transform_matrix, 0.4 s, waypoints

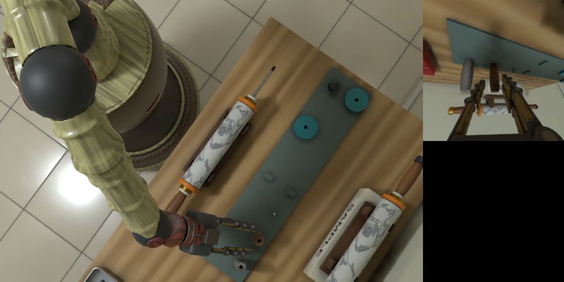R 598 -155 86, 70 30 -65, -39 92 0, 42. Base. Camera 467 -99 1352, -6 7 -100, 83 56 -1
matrix: -0.595 -0.386 0.705 0.598 -0.248 0.923 0.295 -0.155 -0.764 0.001 -0.645 0.086; gripper: 0.042
base: 0.000 0.000 0.000

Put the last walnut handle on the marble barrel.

matrix: -0.595 -0.385 0.705 0.622 -0.248 0.923 0.295 -0.142 -0.764 0.001 -0.645 0.055
